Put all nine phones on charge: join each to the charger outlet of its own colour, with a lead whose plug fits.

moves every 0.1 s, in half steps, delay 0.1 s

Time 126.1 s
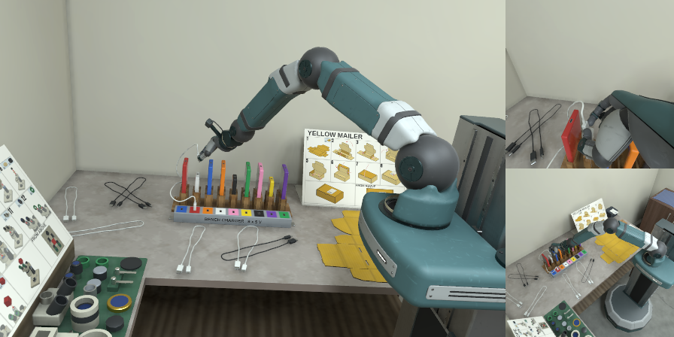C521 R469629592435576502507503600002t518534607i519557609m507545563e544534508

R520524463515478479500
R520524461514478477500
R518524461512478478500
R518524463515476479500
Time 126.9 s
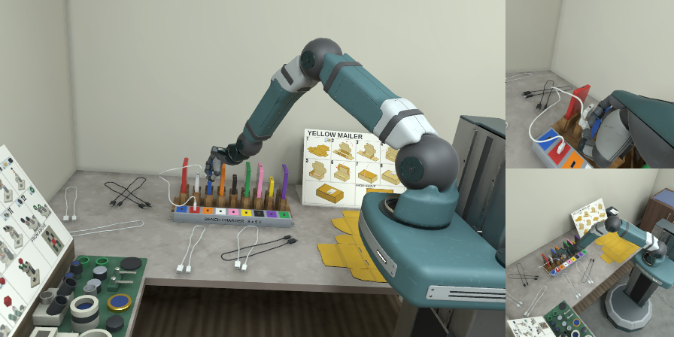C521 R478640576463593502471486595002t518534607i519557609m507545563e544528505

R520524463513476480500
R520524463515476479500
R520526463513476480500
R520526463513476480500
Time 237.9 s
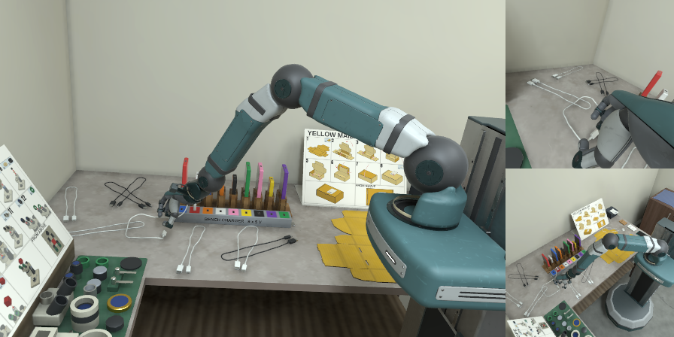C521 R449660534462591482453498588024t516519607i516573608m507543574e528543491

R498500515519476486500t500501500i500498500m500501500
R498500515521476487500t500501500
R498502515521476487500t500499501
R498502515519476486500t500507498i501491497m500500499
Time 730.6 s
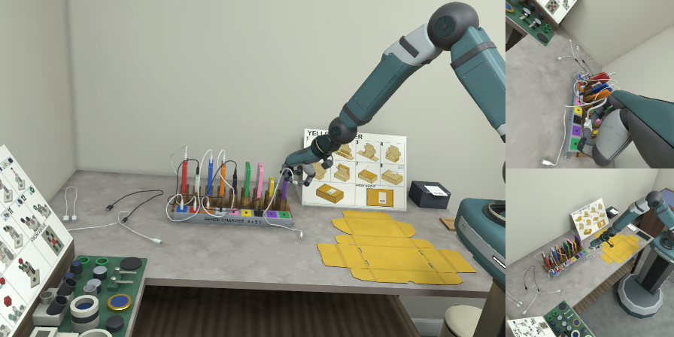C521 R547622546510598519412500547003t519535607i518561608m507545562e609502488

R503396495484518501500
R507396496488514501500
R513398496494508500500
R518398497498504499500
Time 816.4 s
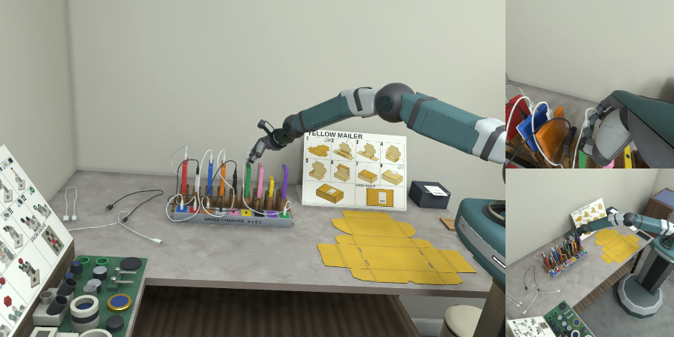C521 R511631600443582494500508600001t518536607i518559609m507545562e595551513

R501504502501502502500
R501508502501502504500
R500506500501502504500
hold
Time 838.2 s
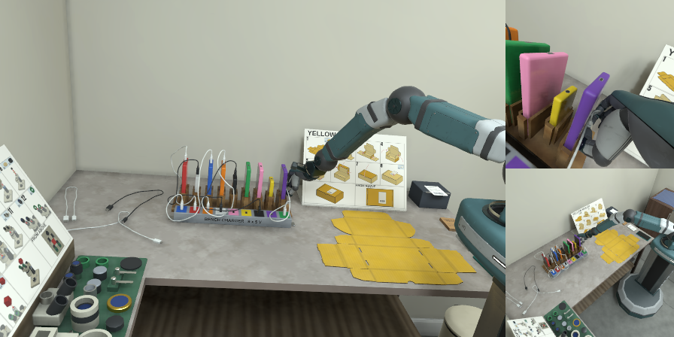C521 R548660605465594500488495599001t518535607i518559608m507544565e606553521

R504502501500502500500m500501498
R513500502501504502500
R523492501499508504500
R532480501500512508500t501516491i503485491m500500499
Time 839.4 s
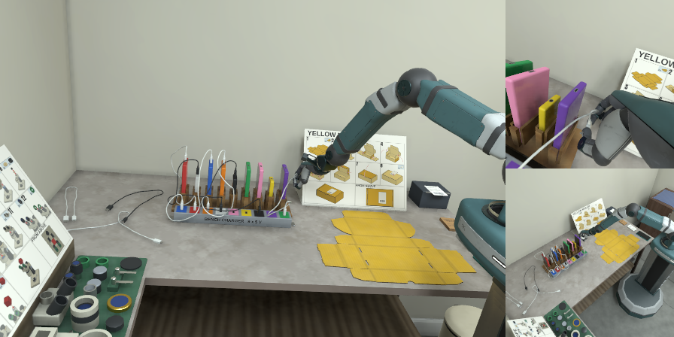C521 R555651603458591504498495600001t519535608i519559608m507545562e610541520

hold
R501474477t501511494i502489494
R502450449499498502500t501514492i502487492
R505440438t501516491i502485491
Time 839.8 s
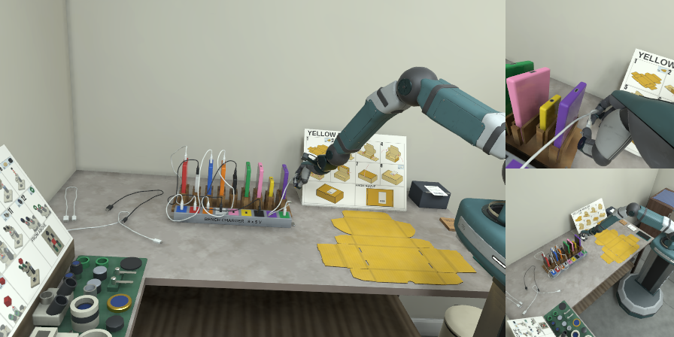C521 R555649601457590503498495600001t519535607i519559608m507545563e610538519

R501442441501496502500t502518489i502483489
R480450454498496501500t502521487i503480487
R457458467496494501500t503523484i504478484
R436470481495494504500i505479485
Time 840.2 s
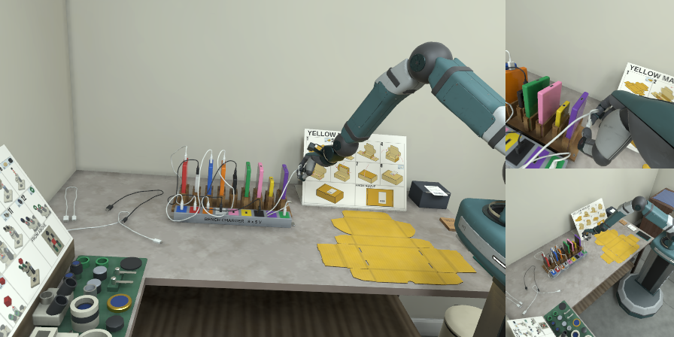C521 R554637589456590502496495600001t519535608i518559608m507545563e610524512

R422480492495494504500t502520488i504482488m500500499
R417484495495494504500t501516491i503485491
R419484493495494504500t502519489i504483489
R418484491495494504500t502521486i504481486
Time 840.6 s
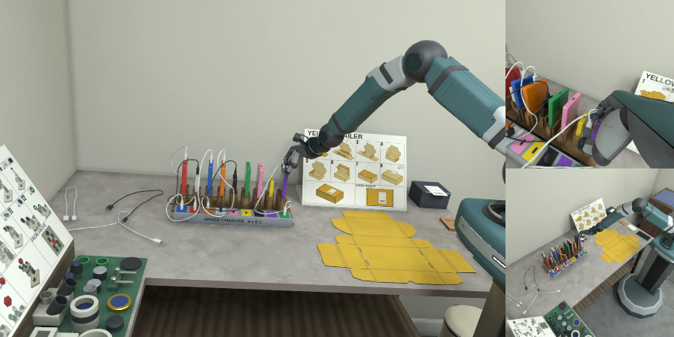C521 R538631586454589497491499600001t519535608i518559608m507545562e605525509

R418486491497494503500t503524484i505479485m500500501
R418490497496492501500t503526481i506477482
R418496503495492497500t503528479i506475480
R423500514495494497500
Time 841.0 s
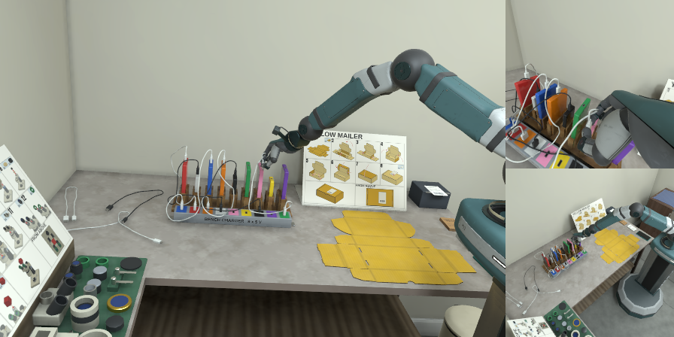C521 R521628585453588492486502599001t519536608i518559608m507545562e598531508

R436502529496500501500
R467502549496510507500
R498502563495518512500
R513502559497518511500
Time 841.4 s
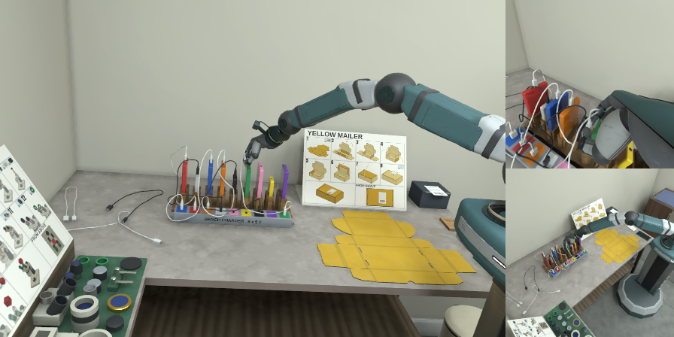C521 R507629591453587488487506599001t519536608i518559608m507545563e593546510

R517504545499516511500t503527480i506476481
R515508529500512508500t502523484i505479485m500500499
R509512518500506506500t502519487i504482488m500501498
R507510508t501516490i503485491
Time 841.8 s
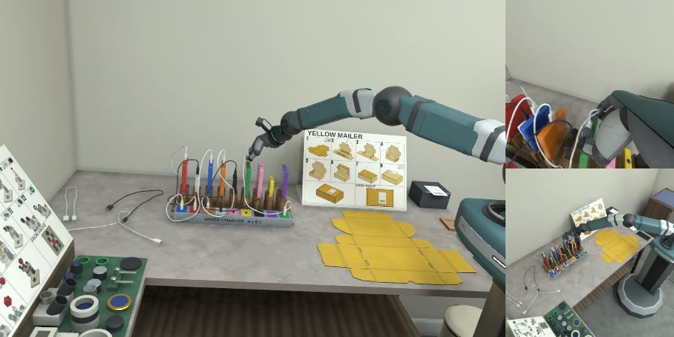C521 R510630601445583492498508600001t519536608i518559608m507545563e595553513

Rt501514491i503486491
R502498499500500500500m500499501
hold
R501500502
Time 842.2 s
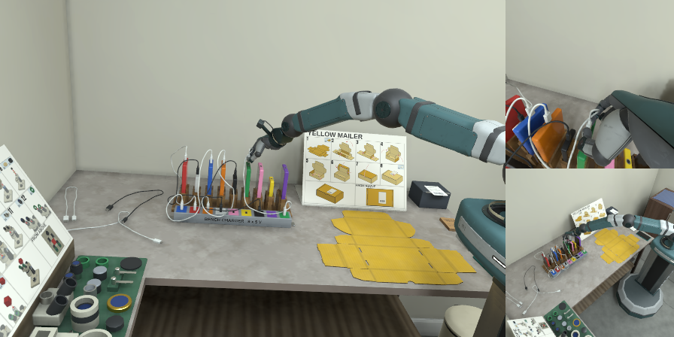C521 R511631602444583493499507600002t519535608i519559608m507546561e595554514

R501500504499500498500
R501500504497500497500
R501504502
R500508500
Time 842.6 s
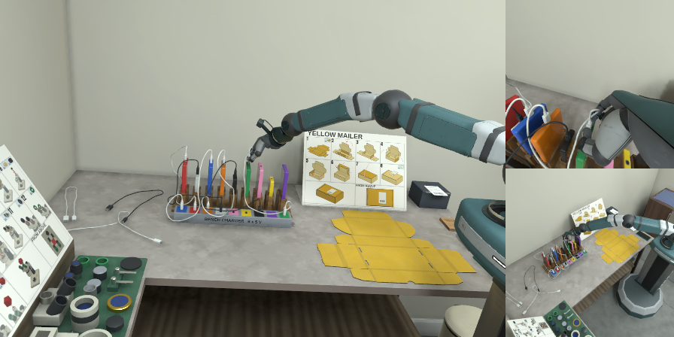C521 R511631603445583492499509600001t519535608i519559608m507545562e595556514

R500508500
R500506500
R500506500t501516491i503485491m500500501
Rt501519489i503483489
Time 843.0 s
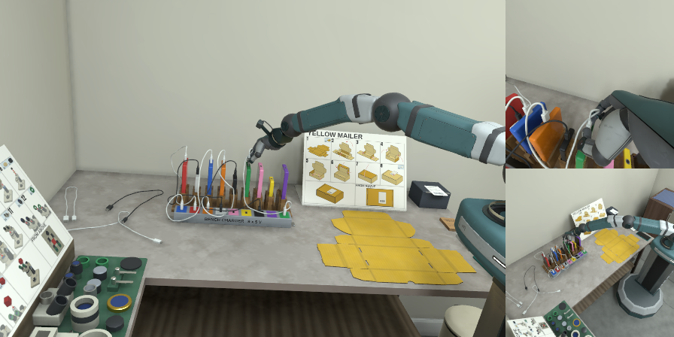C521 R511632603445583492499509600001t519535607i519559608m507545562e595557514

Rt501521486i504481487
Rt502524484i505479485
Rt503527480i506476481
R499500498t503528479i506475480
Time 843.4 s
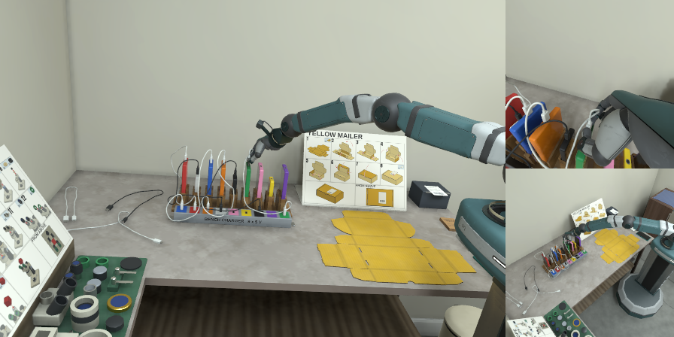C521 R511632603445583492499509600001t519535607i519559608m507545563e595557514

R499496498
R498494499t503527481i506476482
R496496499t502523484i505479485m500501499
Rt501520487i504482488m500501498
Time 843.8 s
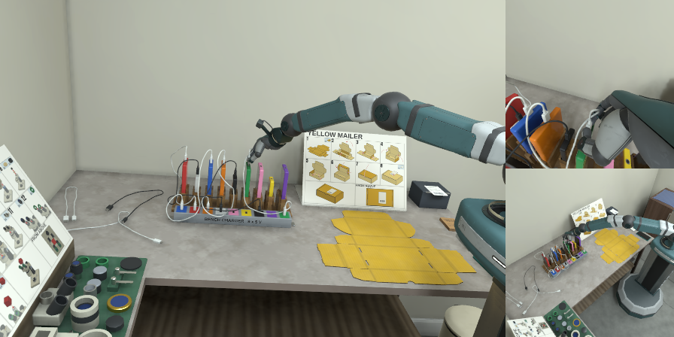C521 R511632603445583492499509600001t519535608i518559608m507545563e595556514

R500502500t500516490i503485491
R500506500t500515491i503486492
R500508500m500499501
hold
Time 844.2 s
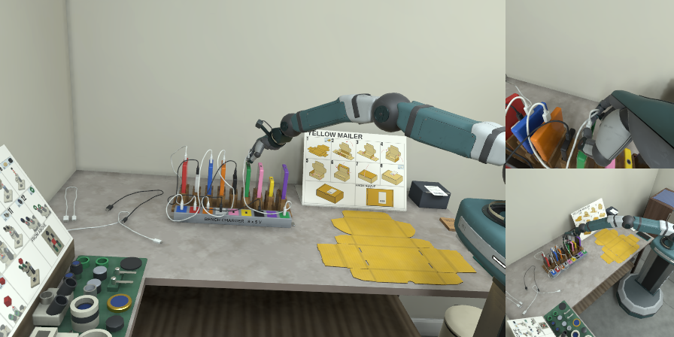C521 R510632603445583492499509600002t518535607i519559608m507546561e595557514

Rt502517490i504484490
Rt502520487i504482487
Rt503522485i505480486
R500504500499498498500t503526481i506477482
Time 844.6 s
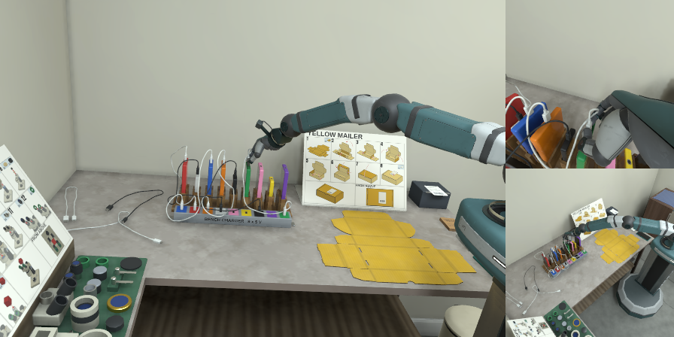C521 R510632603445583492499509600001t518535608i518559608m507545562e595558514

R498500499502492493500t503528479i506475480
R497494497503488489500
R499494496502490491500t503527480i506476481
R501496498t502523484i505479485m500501499
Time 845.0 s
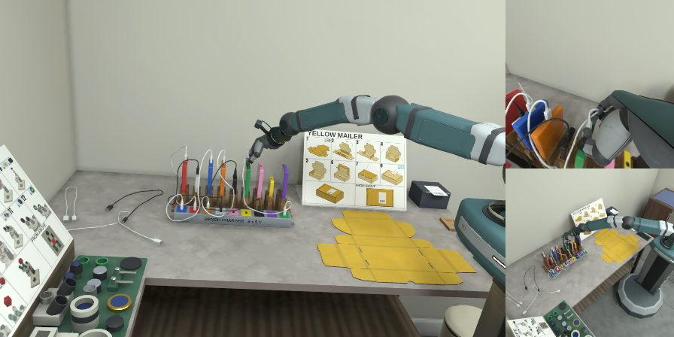C521 R510632603450586490495508600001t518536608i518559608m507545562e595559514

R502498499t502520487i504482488m500501498
R500502500t501516490i503485491
R500506500t501515491i503486492m499500500
R500508500m500499501
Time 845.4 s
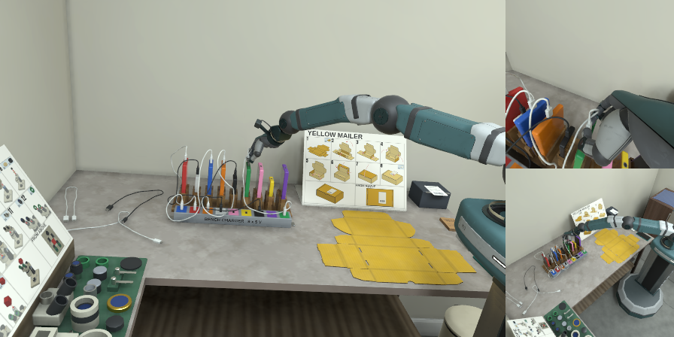C521 R510632602451587490493508599002t518535608i518559608m507546561e595559514

R500506500500500500500
Rt501517490i504484490m500500501
Rt501520487i504482488m500500501
Rt502522485i505480486
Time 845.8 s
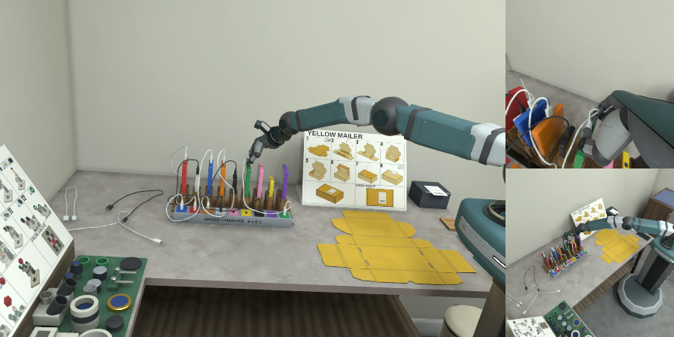C521 R510632602451587490493507599001t519535607i518559608m507545562e595560514

Rt503526481i506477482
R498500501498494492500t503528479i506475480
R498496499498488486500
R499494498499492490500t503527480i506476481
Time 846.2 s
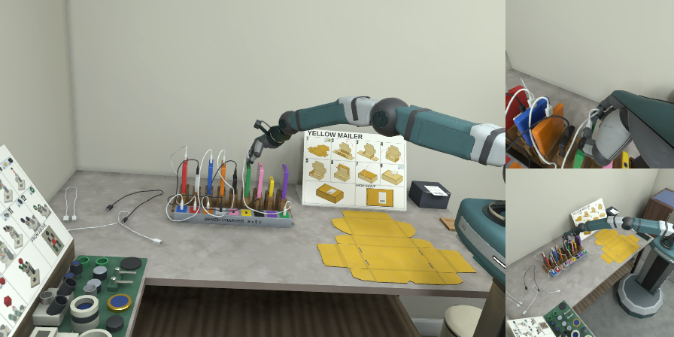C521 R510632602454588489492508599001t519536608i518559608m506545562e595562514

R506496498499498496500t502523484i505479485m500500499
Rt501519487i504482488m500501498
R500502500t500516490i503485491
R500508500t500515491i503486492m500500499
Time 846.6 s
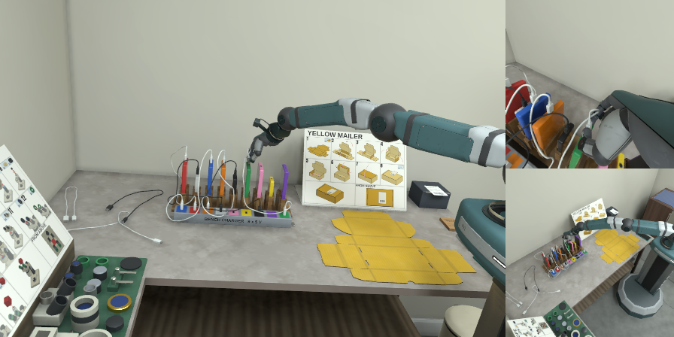C521 R511631602458590486488510599001t519535608i518559608m506545561e595564514

R500508500m500499501
Rt501516491i503485491
Rt502519488i504483489m500500502
Rt502521486i504481487m500500501
